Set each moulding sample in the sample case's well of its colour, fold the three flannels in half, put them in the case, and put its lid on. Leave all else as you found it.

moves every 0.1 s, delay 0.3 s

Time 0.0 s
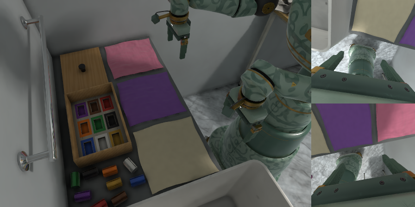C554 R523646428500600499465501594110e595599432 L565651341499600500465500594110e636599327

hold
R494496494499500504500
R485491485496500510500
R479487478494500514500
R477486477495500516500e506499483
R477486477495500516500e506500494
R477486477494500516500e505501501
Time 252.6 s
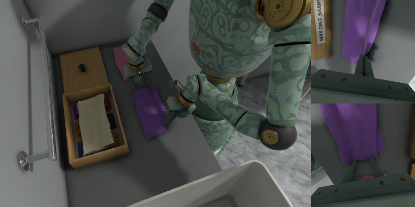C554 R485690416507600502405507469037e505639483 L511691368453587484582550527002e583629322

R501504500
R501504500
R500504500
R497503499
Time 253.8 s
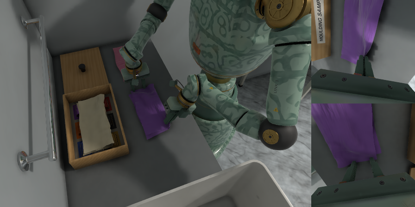C554 R482693414507600502405507469039e504638482 L512691368453587484582550527002e583629322

R492503498
R491503498
R491503498
R492503498
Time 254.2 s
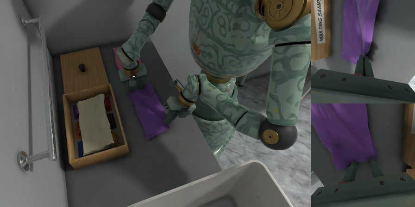C554 R479693413507600502405507469039e502638480 L512691368453587484582550527002e583629322

R492501498
R494496499
R497489500500500501500
R501484500500500502500
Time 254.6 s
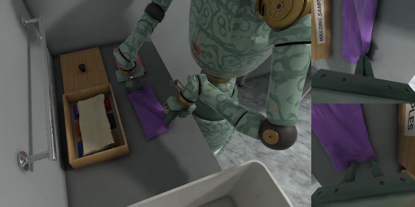C554 R476693412507600502405507469039e501637478 L512691368453587484582550527002e583629322

R505484500500500502500
R513485497499500502500
R521486495499500503500
R526489494499500503500
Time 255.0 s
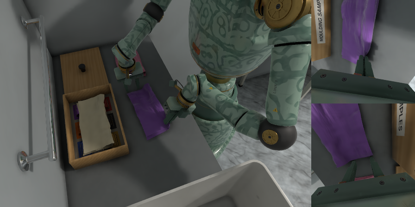C554 R476687412505600501405505469040e500636479 L511691368453587484582550527002e583629321

R527493495499500503500
R525497496499500503500e515508500
R524500498499500503500
R523504499499500504500
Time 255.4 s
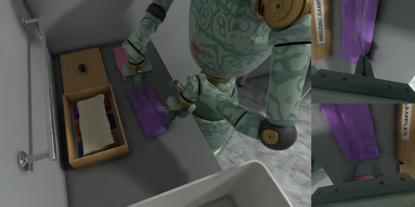C554 R485683410500600500405500469040e503638479 L511691368453587484582550527002e583629321

R521506500499500504500
R513504501
hold
R500500500500499500500
